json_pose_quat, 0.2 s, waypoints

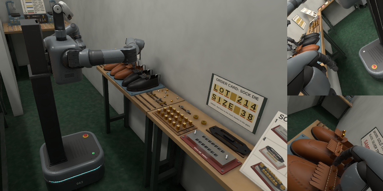R 560 62 871, 2 1 -100, 6 100 1, 46, tips 16 4 124, 27 88 125, 6 45 64, -14 43 56. L 250 441 876, 2 0 -100, -21 98 0, 45, tips 17 -4 124, 27 -88 125, 6 -44 75, -13 -40 66. Base. Camera -140 -1425 1485, 42 77 -48, 88 -47 3
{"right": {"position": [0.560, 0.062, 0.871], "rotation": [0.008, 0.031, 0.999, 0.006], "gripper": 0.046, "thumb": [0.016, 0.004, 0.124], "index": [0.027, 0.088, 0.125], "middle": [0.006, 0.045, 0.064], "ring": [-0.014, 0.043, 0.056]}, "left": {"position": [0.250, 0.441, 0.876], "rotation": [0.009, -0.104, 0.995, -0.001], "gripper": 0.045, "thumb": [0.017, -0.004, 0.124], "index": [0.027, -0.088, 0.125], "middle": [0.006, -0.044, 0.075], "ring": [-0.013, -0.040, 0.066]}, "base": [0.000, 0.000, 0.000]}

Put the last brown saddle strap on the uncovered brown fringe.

{"right": {"position": [0.560, 0.061, 0.869], "rotation": [0.007, 0.036, 0.999, 0.006], "gripper": 0.040, "thumb": [0.017, 0.006, 0.124], "index": [0.027, 0.087, 0.125], "middle": [0.006, 0.045, 0.063], "ring": [-0.013, 0.042, 0.057]}, "left": {"rotation": [0.010, -0.103, 0.995, -0.004], "middle": [0.006, -0.044, 0.074], "ring": [-0.013, -0.040, 0.067]}, "base": [0.000, 0.000, -0.001]}
